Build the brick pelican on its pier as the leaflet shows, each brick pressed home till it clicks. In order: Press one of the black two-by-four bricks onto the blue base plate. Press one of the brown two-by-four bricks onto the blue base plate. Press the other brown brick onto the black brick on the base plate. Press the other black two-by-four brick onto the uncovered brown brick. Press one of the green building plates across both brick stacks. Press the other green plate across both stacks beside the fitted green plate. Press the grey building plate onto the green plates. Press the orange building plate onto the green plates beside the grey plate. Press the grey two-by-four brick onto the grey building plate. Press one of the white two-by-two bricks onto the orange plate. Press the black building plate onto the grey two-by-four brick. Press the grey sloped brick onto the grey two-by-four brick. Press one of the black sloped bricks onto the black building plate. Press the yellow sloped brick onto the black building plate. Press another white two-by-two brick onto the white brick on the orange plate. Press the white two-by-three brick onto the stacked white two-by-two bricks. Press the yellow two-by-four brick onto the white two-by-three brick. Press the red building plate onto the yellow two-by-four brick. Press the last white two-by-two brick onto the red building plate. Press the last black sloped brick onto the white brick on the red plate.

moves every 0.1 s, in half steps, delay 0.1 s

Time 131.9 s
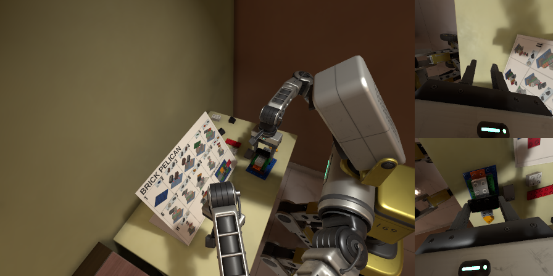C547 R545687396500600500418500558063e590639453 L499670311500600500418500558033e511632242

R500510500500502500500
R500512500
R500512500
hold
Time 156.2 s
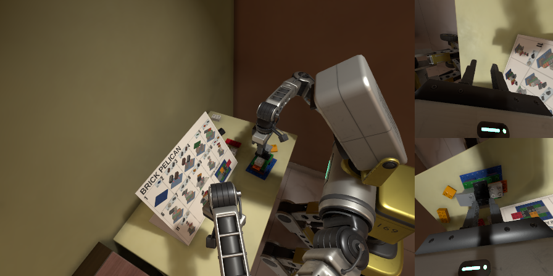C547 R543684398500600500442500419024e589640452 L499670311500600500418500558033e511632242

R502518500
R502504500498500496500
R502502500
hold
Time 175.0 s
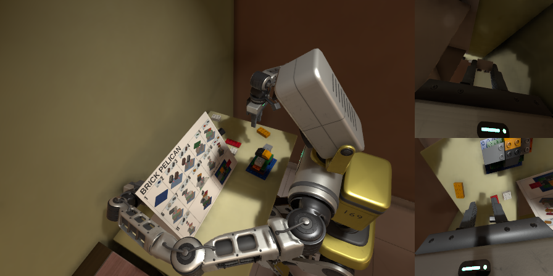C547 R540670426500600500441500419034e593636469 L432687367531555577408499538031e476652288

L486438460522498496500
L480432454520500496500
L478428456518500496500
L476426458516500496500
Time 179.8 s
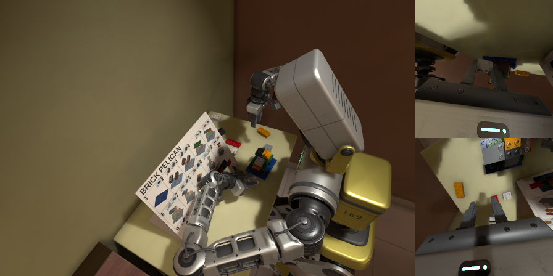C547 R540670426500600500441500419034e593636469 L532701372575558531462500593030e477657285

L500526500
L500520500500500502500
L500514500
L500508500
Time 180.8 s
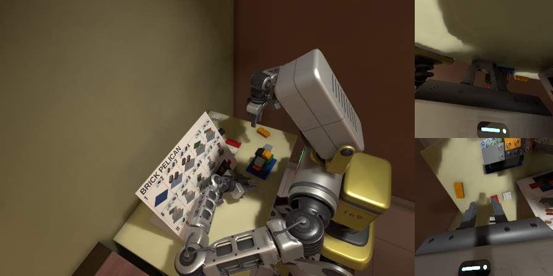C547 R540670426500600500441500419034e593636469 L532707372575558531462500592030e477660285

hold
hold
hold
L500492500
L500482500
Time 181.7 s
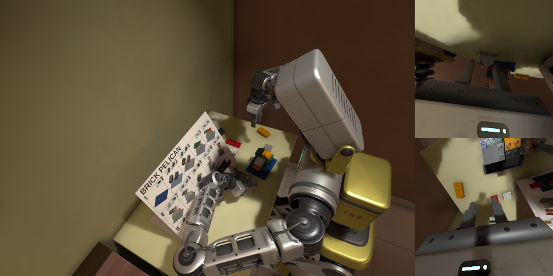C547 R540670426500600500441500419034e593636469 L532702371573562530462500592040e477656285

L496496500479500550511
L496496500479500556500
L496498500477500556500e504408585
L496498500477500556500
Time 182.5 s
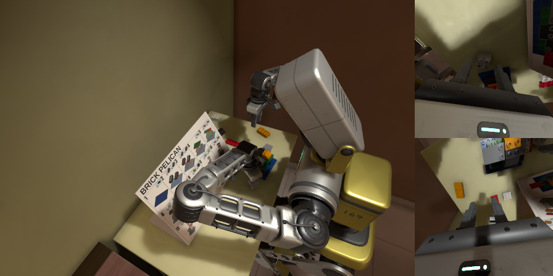C547 R540670426500600500441500419034e593636469 L530700371512599505462500593051e479624315

L500498500495500514500
hold
hold
L500500500500500500500
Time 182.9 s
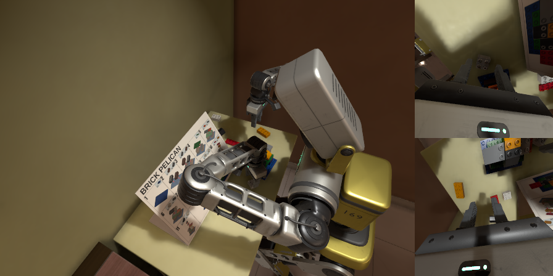C547 R540670426500600500441500419034e593636469 L530699371500600500462500592051e483620322

hold
L504502502
L512508503
L514516503500502500500
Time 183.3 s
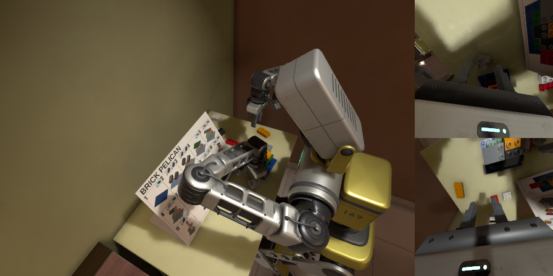C547 R540670426500600500441500419034e593636469 L530700371500600500462500592051e483620323

L508524501e506504517
L502528500e503508512
L500526502
L500522500
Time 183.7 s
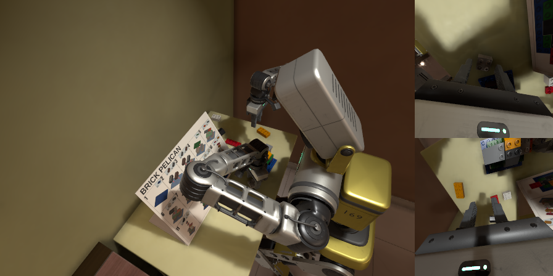C547 R540670426500600500441500419034e593636469 L532705372500600500463500593051e484621326

L500516500
hold
L500502500
hold
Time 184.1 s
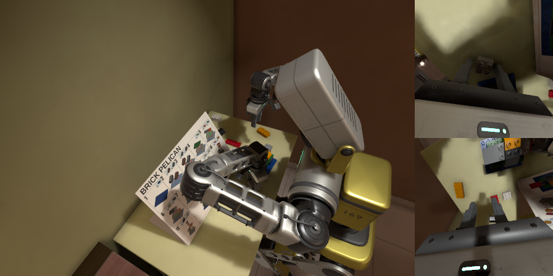C547 R540670426500600500441500419034e593636469 L532708372500600500463500593051e483624327

L498500500500500500460
L500500500500500500460
L500500500500500500460
L500500500500500500490
L500500500500500500490
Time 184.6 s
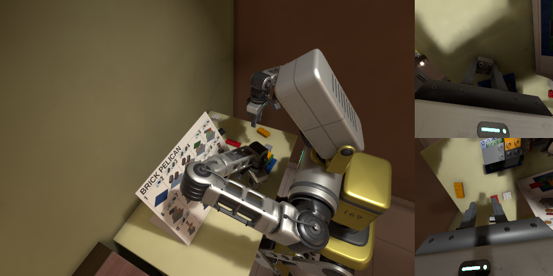C547 R540670426500600500441500419034e593636469 L532708372500600500463500593030e483624327

L500500500500500500490
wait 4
R509500507 L500484500500496500500
R525500516 L500464502500492500500
R546500528 L503434506500478500500
R564500542 L507412513500464500500
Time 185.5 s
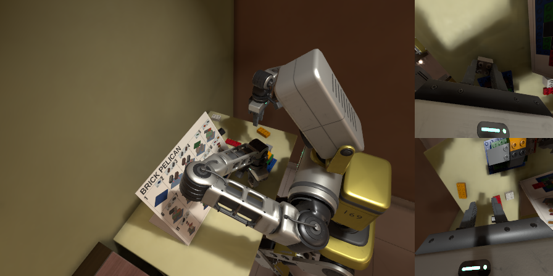C547 R544670428500600500441500419034e597637470 L532702372500600500458500591030e483622326

R577498552 L515402530498454500500
R583498556 L524406548498450500500e536444522
R585500556 L530430563500454500500e544454540
R583500554 L532456567500462500500
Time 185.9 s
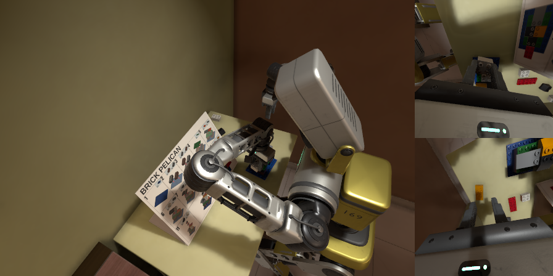C547 R560670439500600500441500419034e618640469 L536682380500600500431500572030e488611326

R570500547 L527480555500474500500
R557500538 L516494538500484500500
R544500528 L508500517
R532500521
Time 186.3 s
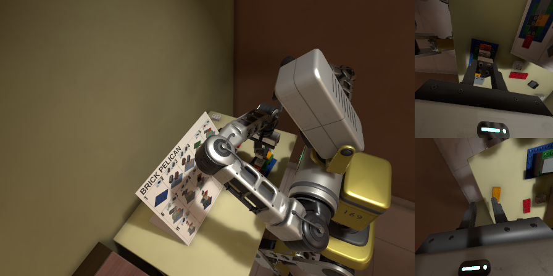C547 R574670448500600500441500419034e638642462 L540679390500600499419500559030e496608335

R517500512 L500500500502500500500
R506500505
hold
hold
L498514498
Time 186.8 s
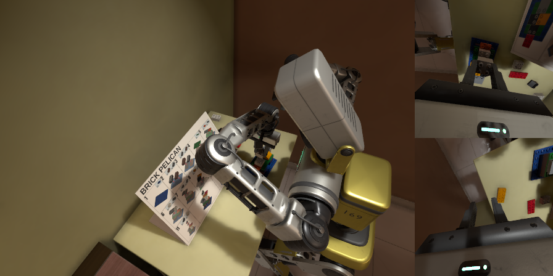C547 R577670450500600500441500419034e643643459 L541679390500600500419500559030e496608336

L498530496
L500538498
L500536500
L502524500
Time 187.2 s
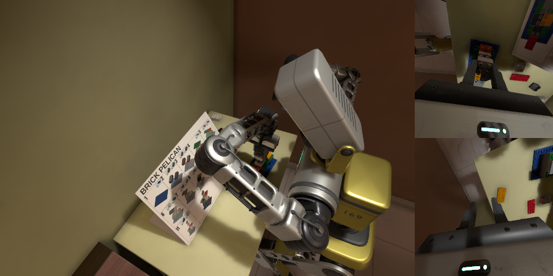C547 R577670450500600500441500419034e643643459 L540684390500600500419500559030e495609337

L500512502
L502506502
L500506500
L500504500
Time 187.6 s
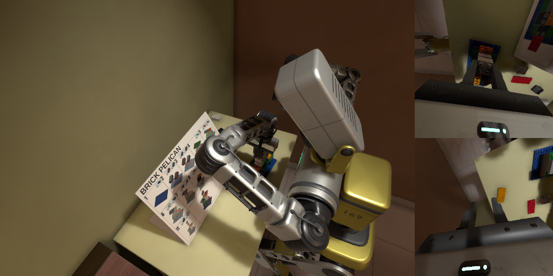C547 R577670450500600500441500419034e643643459 L541687390500600500419500559030e495611338

L500502500
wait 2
L500510500
L500516500
L500522500
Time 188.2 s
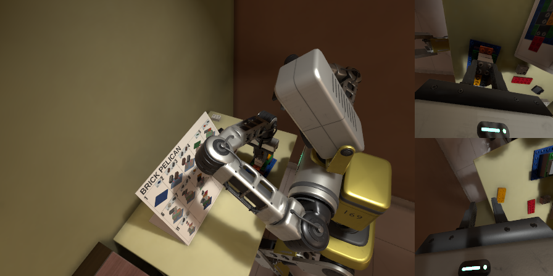C547 R577670450500600500441500419034e643643459 L541688390500600500419500559030e495611338

L500526500500500498500
L500530500500500496500
L500534500
L500534500500500500500
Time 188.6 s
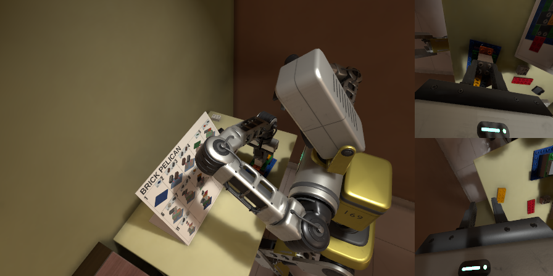C547 R577670450500600500441500419034e643643459 L541688390500600500419500559030e495612338

L500532500500500504500
L500518500
R500500502 L500504498498500500500
L500502498
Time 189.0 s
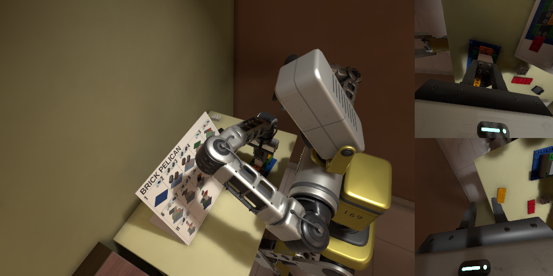C547 R577670450500600500441500419034e643643459 L541688390499600500419499559030e495612339

hold
hold
hold
L498502500500500500510
L498502500500500500509
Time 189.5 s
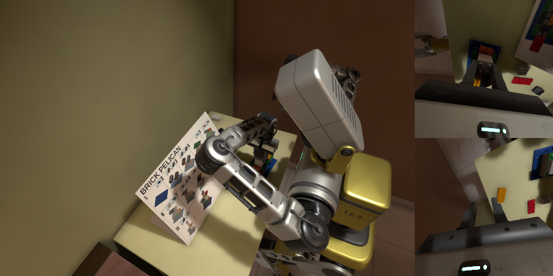C547 R577670450500600500441500419034e643643459 L541688390500600500419500559030e495612338

hold
L500500500
L500496500
L500484500
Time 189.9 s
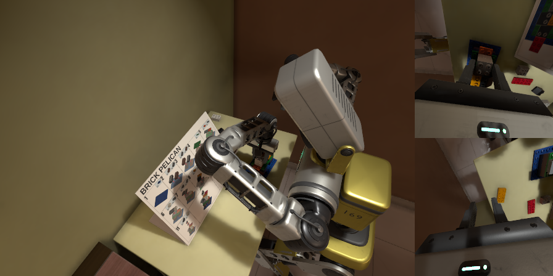C547 R577670450500600500441500419034e643643459 L540689390500600500419500558039e495612338

L500470498
L495458487
L487448473
L473440451e482468434
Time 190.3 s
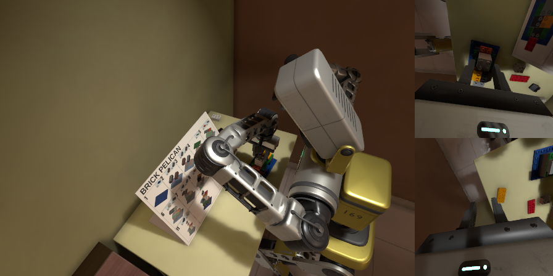C547 R577670450500600500441500419034e643643459 L540682388500600500419500559039e495609336

L462438432
L457438420
L456440415
L454444413
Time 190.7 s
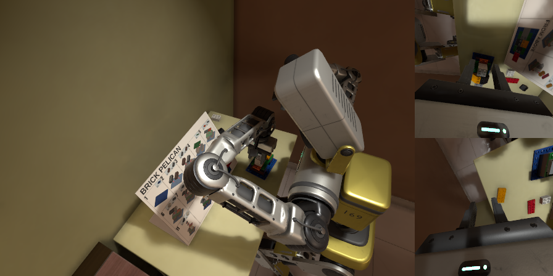C547 R577670450500600500441500419034e643643459 L532668373500600501419499559039e490604319

L452446411
L450450409e493508385
L451456407e499516383
L449464405e505528384
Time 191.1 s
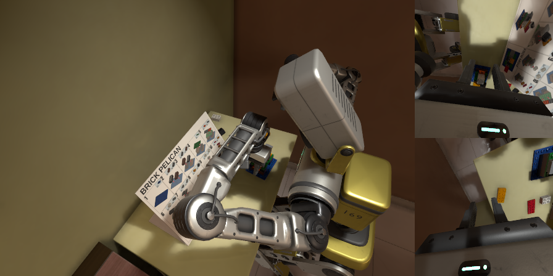C547 R577670450500600500441500419034e643643459 L522657355500600501419499558039e486604295

L449472405e509538388
L452482411e513542401
L457492422e516542415
L469500443
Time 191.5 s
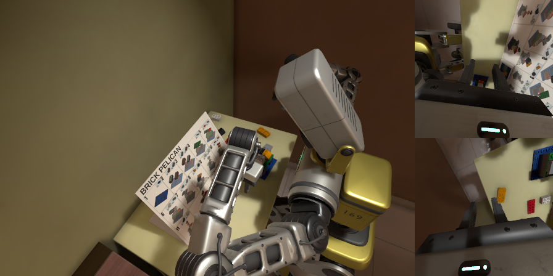C547 R577670450500600500441500419034e643643459 L512652335500600501419499559039e488612271

L479502464498500500500
hold
L496502496
hold
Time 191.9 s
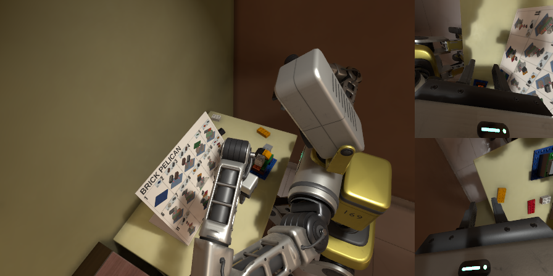C547 R577670450500600500441500419034e643643459 L508652329500600500419500559039e491617262

hold
B499500500
B490500500
B475500500
B461500499
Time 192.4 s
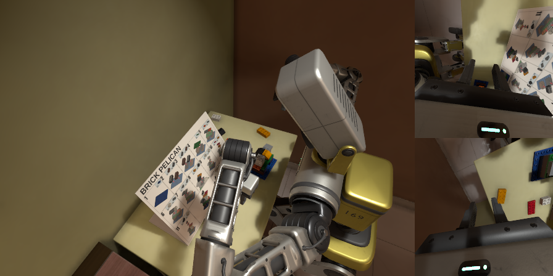C547 R579670449500600500441500419034e644643459 L510653328500600500419500559039e492617261

B455500499
B460500499
B473500500
hold
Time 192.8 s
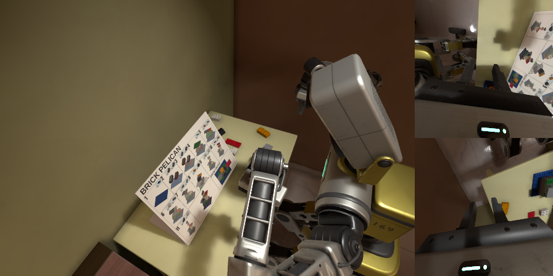C547 R595670440500600500441500419034e659643450 L526652319500600500419500559039e506617253

hold
hold
hold
hold
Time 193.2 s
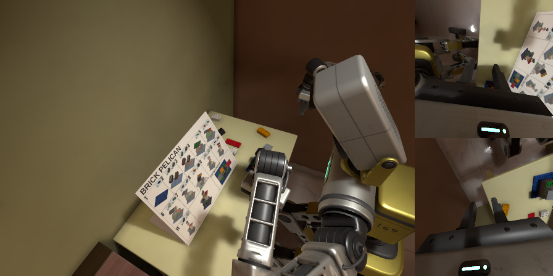C547 R595670440500600500441500419034e661643449 L526652319500600500419500559039e508617252

hold
R481506506498514498517
R462510515496528496500
R454512518496532496500
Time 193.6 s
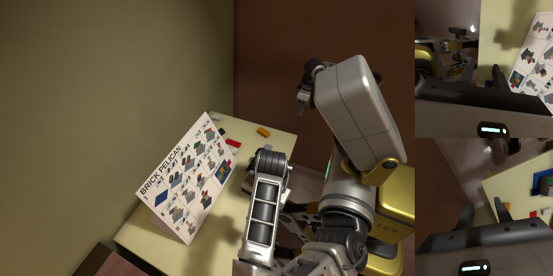C547 R593670441501600500436500423051e660643450 L526652319500600500419500559039e508617252

R452512520496534496500
R442514523494546495500
R429518525490560495500
R423520527490566497500
